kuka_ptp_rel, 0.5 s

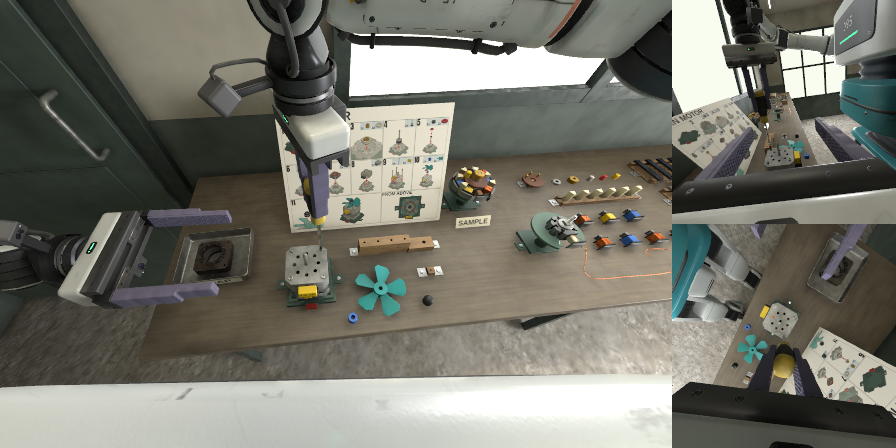R joints 107 8 -92 91 -74 90 147, 406 28 1054, 0 0 -100, 90 43 0, 29. L joints 53 89 -86 116 0 57 -123, 327 177 1038, 9 -99 -6, -100 -9 0, 113. Torso joints 393. Base. Head -1 54. Camera 143 -1 1352, 59 -1 -81, -2 -100 0

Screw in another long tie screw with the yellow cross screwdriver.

R: PTP_REL {A1 -2.74, A2 0.31, A3 4.05, A4 0.03, A5 -2.51, A6 3.45, A7 -47.23}
R: GRIP(0.2)
L: PTP_REL {A1 -0.02, A2 0.07, A3 -0.03, A4 0.10, A5 0.01, A6 -0.03, A7 -0.09}
